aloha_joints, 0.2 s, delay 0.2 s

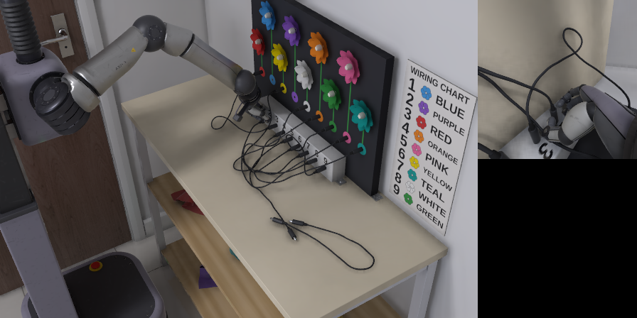R joints 116 -13 -19 76 -101 37 17, 635 -141 30, 54 -32 -78, 0 93 -38, 13, tips 15 21 91, 14 58 91, 5 36 62, -8 33 56. Torso joints 724. Base. Camera -100 -1376 1013, 36 70 -62, 87 -50 -6
[2.030, -0.227, -0.333, 1.327, -1.761, 0.640, 0.293, 0.16, 0.015, 0.021, 0.091, 0.014, 0.058, 0.091, 0.005, 0.036, 0.062, -0.008, 0.033, 0.056, 0.724, 0.000, 0.000, 0.000]

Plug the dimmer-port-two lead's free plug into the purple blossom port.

[2.144, -0.209, -0.250, 1.459, -1.791, 0.586, 0.258, 0.17, 0.015, 0.021, 0.091, 0.014, 0.057, 0.091, 0.005, 0.036, 0.062, -0.008, 0.033, 0.055, 0.724, 0.000, 0.000, 0.000]
